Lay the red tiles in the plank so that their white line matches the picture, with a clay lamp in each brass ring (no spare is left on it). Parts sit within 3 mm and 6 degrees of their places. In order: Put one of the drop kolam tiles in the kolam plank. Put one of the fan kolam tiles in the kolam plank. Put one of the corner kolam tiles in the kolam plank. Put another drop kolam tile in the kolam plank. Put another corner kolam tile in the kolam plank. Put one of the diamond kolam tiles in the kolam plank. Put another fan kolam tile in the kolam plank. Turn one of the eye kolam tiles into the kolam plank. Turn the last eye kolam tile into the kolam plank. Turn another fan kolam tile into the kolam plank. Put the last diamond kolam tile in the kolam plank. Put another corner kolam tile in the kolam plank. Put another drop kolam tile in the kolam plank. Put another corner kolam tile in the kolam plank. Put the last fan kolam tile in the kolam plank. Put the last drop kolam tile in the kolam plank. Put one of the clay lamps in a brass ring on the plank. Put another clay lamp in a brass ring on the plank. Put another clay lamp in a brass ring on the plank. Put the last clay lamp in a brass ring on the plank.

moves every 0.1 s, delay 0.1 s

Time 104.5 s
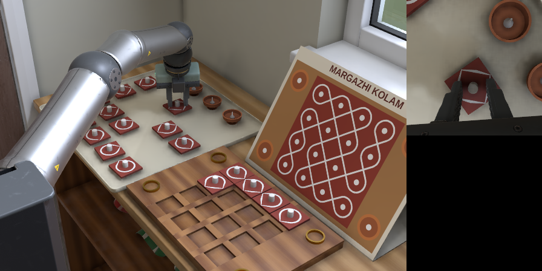C535 R477706595497596528599500510031e443632498

hold
hold
hold
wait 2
R500489499
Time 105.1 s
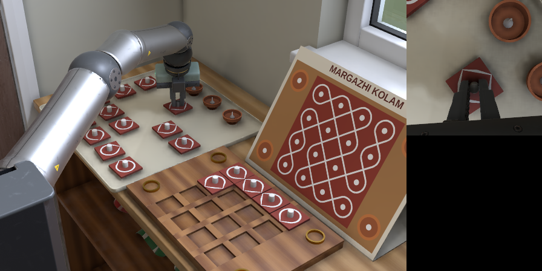C535 R477706595497596527599500510012e443632498

R502478495
R508471477
R514472457
R518479443e499439467
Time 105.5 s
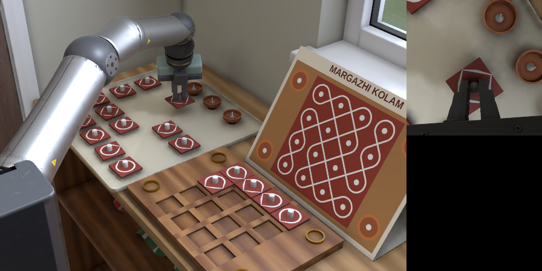C535 R480695585498596528599500510012e443615490

R521491437
R522498435
R522499434499501500500
R521499434
